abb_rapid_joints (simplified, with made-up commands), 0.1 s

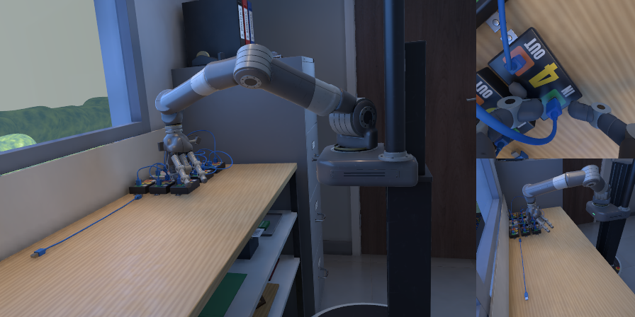R joints -49 60 -69 87 -94 -91 36, 655 101 42, -4 5 -100, -79 60 6, 28, tips 0 -27 157, 30 125 157, 0 25 160, -30 123 158. Torso joints 707. Base. Camera -11 1330 378, 33 -92 -19, -94 -32 -9
MoveAbsJ [-49.1,60.1,-68.6,87.4,-94.1,-91.1,36.5], v10, fine, tool0;
g_MoveTo 28.3;
Set_thumb [0.0,-26.6,157.1];
Set_index [30.3,124.7,156.7];
Set_middle [0.0,25.0,160.2];
Set_ring [-30.3,123.5,158.1];
Set_torso [707.0];
Set_base [0.0,0.0,0.0];

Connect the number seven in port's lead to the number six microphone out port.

MoveAbsJ [-51.9,58.4,-70.6,95.4,-88.1,-84.2,47.3], v400, fine, tool0;
g_MoveTo 28.7;
Set_thumb [0.0,-27.2,157.5];
Set_index [30.3,123.9,157.5];
Set_middle [0.0,25.3,159.7];
Set_ring [-30.3,126.5,155.1];
